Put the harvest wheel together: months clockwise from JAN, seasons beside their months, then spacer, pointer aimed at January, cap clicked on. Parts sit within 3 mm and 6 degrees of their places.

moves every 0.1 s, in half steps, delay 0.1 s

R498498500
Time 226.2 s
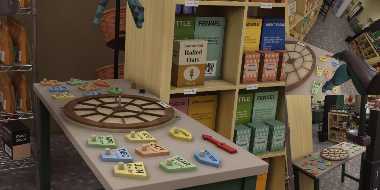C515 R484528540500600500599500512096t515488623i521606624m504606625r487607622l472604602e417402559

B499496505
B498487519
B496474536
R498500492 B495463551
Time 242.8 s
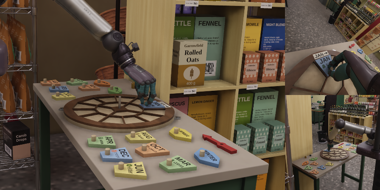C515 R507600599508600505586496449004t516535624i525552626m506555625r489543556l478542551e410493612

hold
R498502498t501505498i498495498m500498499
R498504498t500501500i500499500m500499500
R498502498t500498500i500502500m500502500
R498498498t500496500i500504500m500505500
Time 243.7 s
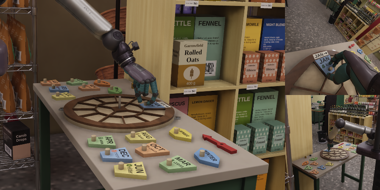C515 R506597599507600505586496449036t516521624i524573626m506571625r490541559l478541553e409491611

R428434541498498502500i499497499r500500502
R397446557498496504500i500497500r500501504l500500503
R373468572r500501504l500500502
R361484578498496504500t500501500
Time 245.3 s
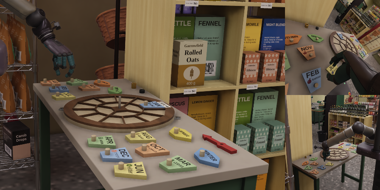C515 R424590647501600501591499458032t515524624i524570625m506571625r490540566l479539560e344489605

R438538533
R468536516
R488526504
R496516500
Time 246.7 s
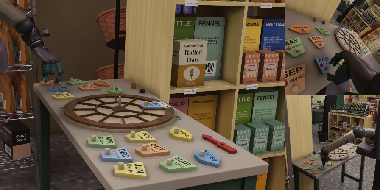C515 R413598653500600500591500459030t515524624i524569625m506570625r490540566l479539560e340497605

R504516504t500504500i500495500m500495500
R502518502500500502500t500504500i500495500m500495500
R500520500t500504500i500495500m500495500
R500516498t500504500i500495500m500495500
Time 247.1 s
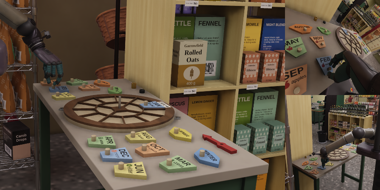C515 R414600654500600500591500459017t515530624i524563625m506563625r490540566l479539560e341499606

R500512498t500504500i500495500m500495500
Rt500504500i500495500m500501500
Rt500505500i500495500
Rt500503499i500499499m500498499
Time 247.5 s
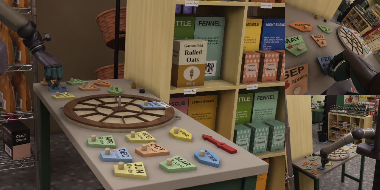C515 R414602654499600500591501459008t515534625i524557626m506558625r490540566l479539560e341500607

Rt501507497i499497498m500494498r500500498l500500498
Rr500500497
Rt501505498m500497499l500500497
Rt501506498r500500497
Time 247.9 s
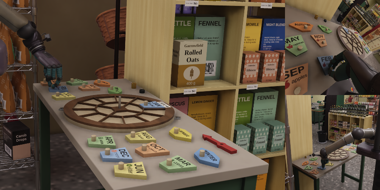C515 R414603654499600500591501459006t515536624i524557625m507557625r490540564l479539558e341500607

Rt501507498m499497499r500500497l501501498
Rr500500497l501501498
R502496498i499496499r500500497l501501498
R502488498t501507498l500500498
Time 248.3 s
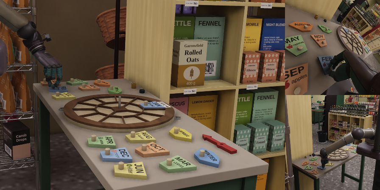C515 R414603654499600500591501459006t515536624i524557625m506557625r490540561l479540555e341500607

R504474496t500508498m500497499r500501497l500500498
R514448488500502498500l500500498
R530428476500504498500i499495498m500496499r500501498l500501498
R561426453502510496500r500501498l500501498
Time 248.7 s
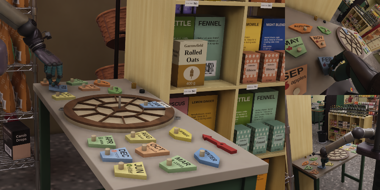C515 R415599654499600500591501458006t515537624i524557625m506557625r490541558l479541553e341498606

R589436433502514496500t501508497m500495498
R613460417502516494500t501510497i499494498r499501499
R625478408502516494500m500495498r499502499
R629492404502518494500
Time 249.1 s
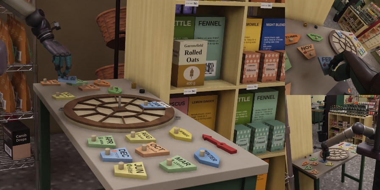C515 R427589645502600501588499453005t515537624i524556625m506557625r490542556l478541551e345490605

R629496402500518494500
R629498400500518494500
R629498402500518492500
R629498402502518492500e582514529
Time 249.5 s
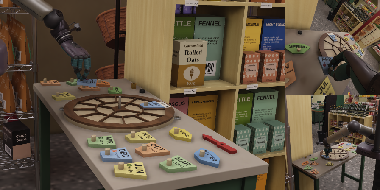C515 R451588628505600501582496443005t515537624i524556625m506557625r490543556l478542551e359488611

R629498402502518492500
R629498402500518494500
R629498402500518494500
R629498402500518492500
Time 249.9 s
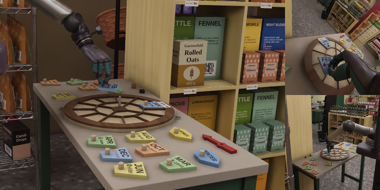C515 R470588614509600501577494436005t515537624i524556625m506557625r490543556l478542551e370490614

R629500402500518492500
R629506402500518492500
R625514404500518494500
R607524419500516494500
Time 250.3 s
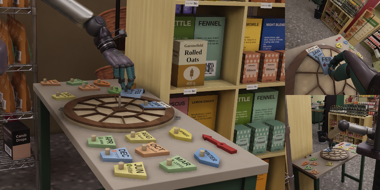C515 R491588599512599500569491429005t515537624i524556625m506557625r490543556l478542551e389492616

R583532435500512494500
R552532459
R526530476
R510522490
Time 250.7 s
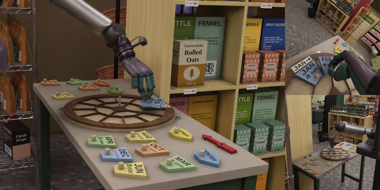C515 R508594587515599498563489423005t515537624i524556625m506557625r490543556l478542551e406500615

R502514496
hold
Rt500509497m500494497
hold
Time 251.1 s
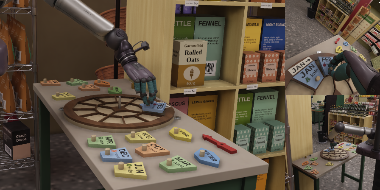C515 R508596586515599498563489423005t515537624i524556625m506557625r490543556l478542551e406501615

hold
R500500500496492498500
R500500500492484496500
R500502500490480496500
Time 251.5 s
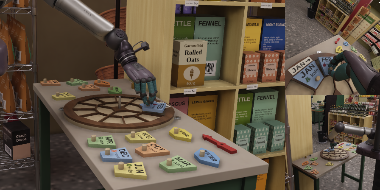C515 R508596586515599498564489424005t515536624i524556625m506557625r490543556l478542551e406501615

R500504500490480496500
R498508500
R498510498
R496510498
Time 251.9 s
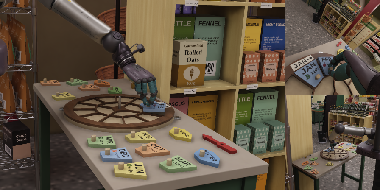C515 R508597587518598494571483432005t515536624i524556625m506557625r490543556l478542551e404504616

R494508498
R498508498502500508500
R504506498502500516500
R508504498502500518500
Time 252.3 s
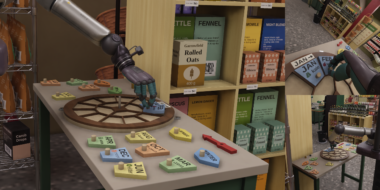C515 R508599587516599495572485432005t515537624i524556625m507557625r490543556l478542551e406503616

R506504498502500516500
hold
hold
hold
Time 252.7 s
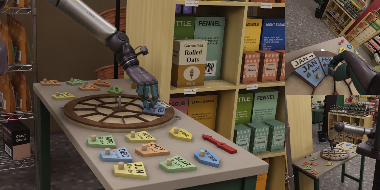C515 R509600587508600495573491432005t515537624i524556625m506557625r490543556l478542551e410500614

hold
R498502498t500504499i499497499m500497499
Rt500499500i500499500m500499500
Rt500498500i500502500m500502500
R498500498t500496500i500504500m500504500
R498490498t500490500i500512500m500512500r500499502l500499502
R500476496t500489501i500514500m500514500r501497503l500499504
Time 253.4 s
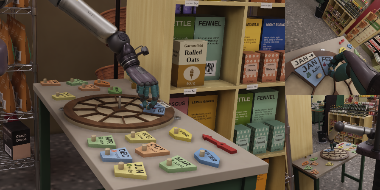C515 R509600587508600496573491432009t515534624i524558625m507559625r490543556l478542551e411500613

R502452480500498500500t500492500i500510500m500509500r500499505l500499503
R503436458500496500500i499503500m500503500r500499503l501499505
R509438420500492502500m500499500r500501505
R515452384502488502500r500499505l501499504
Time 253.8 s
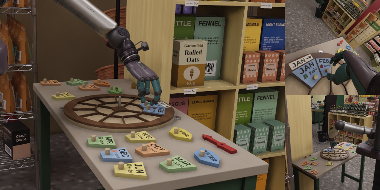C515 R509594584508600496574491433032t515524624i524571625m507571625r490541560l478540555e410495612

R518472356502486504500
R518486342502484504500r500500502
R518494336502484504500r500500501
R518498334502484502500r500500501
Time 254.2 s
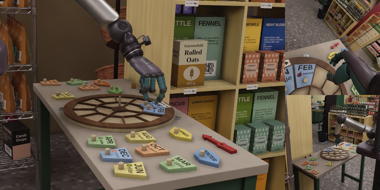C515 R512588564506600497578493438031t515524624i523570625m507570625r490540565l479539559e421481602

R518498334502484502500
R518498334502482502500
R518498336502482504500
R518498334502484504500
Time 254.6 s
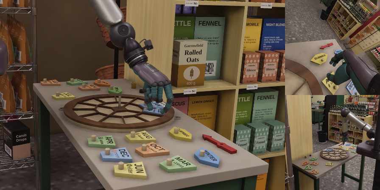C515 R515588537504600498584496446031t515524624i523570625m507570625r490540566l479539559e439470579

R520498334502484504500
R520500334502484502500
R520508334502484502500
R516518338500484502500
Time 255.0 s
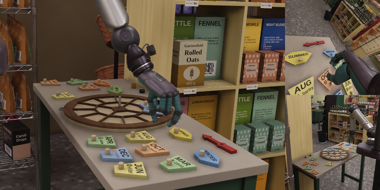C515 R518589511501600499589499455031t515524624i523570625m507570625r490540566l479539559e450464546

R514528360500486502500
R511534388500490500500
R505536430502494500500
R502534462
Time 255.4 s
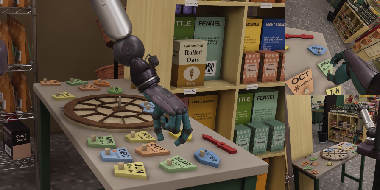C515 R521593487500600500593500462031t515524624i523570625m507570625r490540566l479539559e452467516

R498526486
R498516496
hold
R498502500
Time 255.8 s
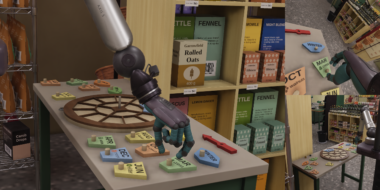C515 R521598483500600501593500463031t515524624i523570625m507570625r490540566l479539559e453471509

hold
R498500500
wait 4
R496498502
R496498504
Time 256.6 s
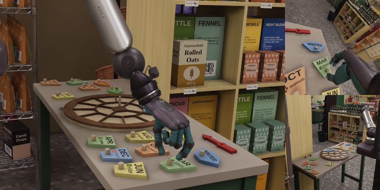C515 R521598482500600501593500463031t515524624i523570625m507570625r490540566l479539559e453471509

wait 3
R498498500
hold
R498504500t500504500i500495500m500495500
R496516502498500500500
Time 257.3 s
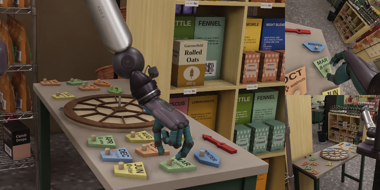C515 R521598483500600501593500463031t515524624i523570625m507570625r490540566l479539559e453471510

R494526504i500495500m500495500
R496528504t500503500i500495500m500495500
R496522500t500503500i500495500m500495500
R498514500i500495500m500495500
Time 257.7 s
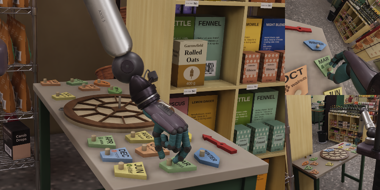C515 R521602483500600500593500463021t515528624i523564625m507564625r490540566l479539559e455474511

R498508500t499503500i500495500m500495500
Rt499503500i500495500m500495500
Rt500503500i500494500m500495500
Rt500504500i500494500m500495500
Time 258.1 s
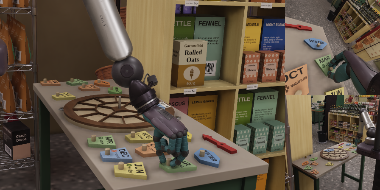C515 R521604483500600500593500463011t515531624i523558626m507557625r490540566l479539559e456475512

Ri500494500m500495500
Rt500502500i500498499m500499499
R496500502t501506498i499497498m499498498r500500499l500500499
R496490502t501511496i498495497m499496497r500500497l500500497
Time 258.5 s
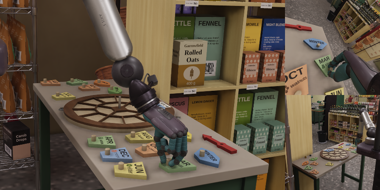C515 R521603483500600500593500463007t515532625i524554627m507554626r490540566l479539559e456475512

R496476504500502500500t501511496l501500497
R494446518500506500500t501511497i499493498m500494498r500500497
R490424538502514498500r500500497l501501498
R485420572502526496500l501501498
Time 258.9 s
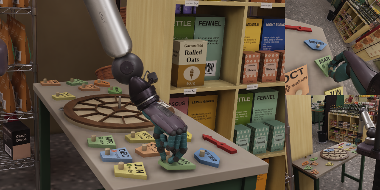C515 R521601484500600500593500462005t515534624i524555626m506554625r490540563l479539556e455473513

R479432602502538496500i498493497r500500497l500500498
R475452622502546496500r500500497l500500498
R474470630502550494500
R474484632502552492500r500501497l500501498
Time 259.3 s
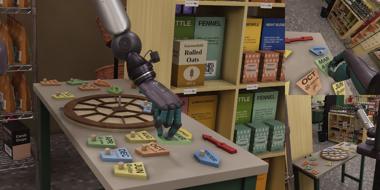C515 R518590498501600501584499446005t515534624i524554626m507554625r490540560l479540554e452465538

R472492638500554492500
R472494646500556492500
R472494656500558492500e391604721
R472494662498560490500r499501499l500501499e378614692
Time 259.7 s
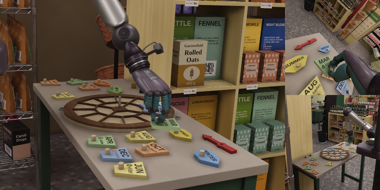C515 R514588520505600501565497424005t515534624i524554626m507554625r490541557l479541552e444473577

R470498666498562490500e376616658
R468500666496562492500
R468508664496562492500t502511497r500502499
R468516658496560494500
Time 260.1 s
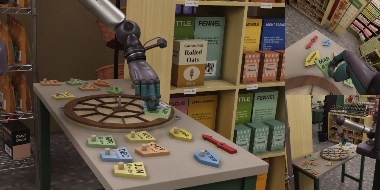C515 R509588547510599498535494406005t515534624i524554626m507554625r490542556l478542551e424491605

R472526636498552494500
R477532608498542496500
R485536566498526498500
R492534534500514500500
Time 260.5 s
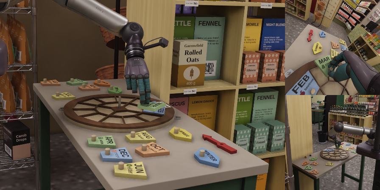C515 R505592572513599492502491400005t515534624i524554626m506554625r490543556l478542551e415506613

R498524510
R500514500
R500506498
hold
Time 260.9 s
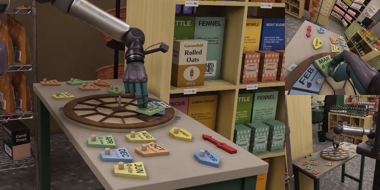C515 R504596575512599491498491400005t515534624i524554626m506554625r490543556l478542551e416509613

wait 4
R500500496
hold
R500500494
R500498496
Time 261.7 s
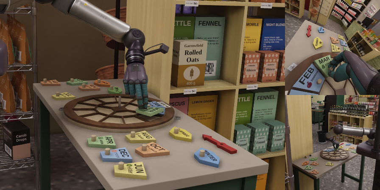C515 R504596575512599491499491400005t515534624i524554626m506554625r490543556l478542551e416509613

hold
hold
R500502496498500500500
R500508494
R500512494498502498500
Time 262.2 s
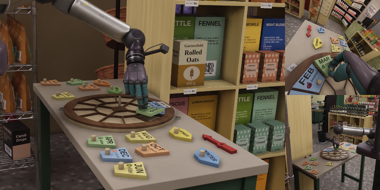C515 R504596574512599491499491400005t515534624i524554626m506554625r490543556l478542551e416509613

R500514496
R498512500
R496508500500500500500
R498506498506500508500
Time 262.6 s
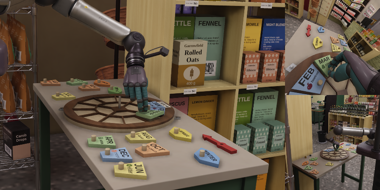C515 R504599574513599490498490401005t515534624i524554626m506554625r490543556l478542551e417511613

R502506496510500514500
R506504494512500516500
R504504494508500512500
hold
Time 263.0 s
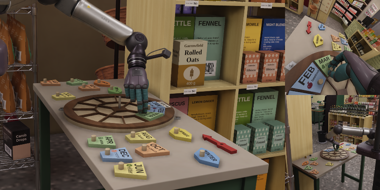C515 R505600574506600495498495400005t515534624i524554626m506554625r490543556l478542551e421509611

R500500498
hold
hold
R500500498t501508498i499495499m500496498
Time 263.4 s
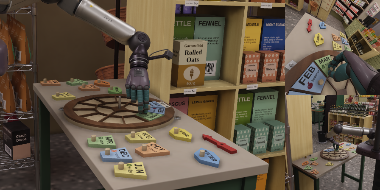C515 R505600574504600496498496400005t515534624i524554626m506554625r490543556l478542551e422509610

Rt500503499i500498499m500499499
Rt500499500i500501500m500501500
R498498498t500497500i500503500m500503500
R498488498t500495500i500505500m500505500
R498476494t500486500i500515499m500517499r500498504l500498504
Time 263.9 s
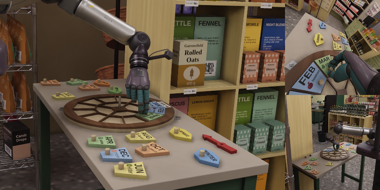C515 R505600574504600496498496400009t515532624i524557626m507556625r490543556l478542551e422509610

R490452482502496500500t500490500i499514499m500515500l500499503
R480434462502494502500t500496500i499510500m500510500r500498507l501498506
R459434428502488502500i499503500m500502500r500500504
R441446397502484502500r500500502l500500503e462428498
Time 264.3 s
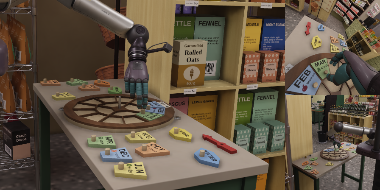C515 R503593570504600497500497400033t515522624i524571625m507571625r490541561l478540556e420503610

R424468371502480502500i500499500r500500502l500500502
R416484359502478504500r500500502l500500502
R412494353502476504500
R412502353502476504500r500500502
